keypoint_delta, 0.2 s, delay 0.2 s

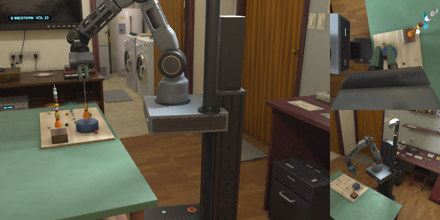R -329 275 1357, 22 74 -63, -94 -1 -34, 13. Base. Camera 516, 0 29 96, 100 0 0

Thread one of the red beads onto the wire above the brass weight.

R500537500495500499504500502
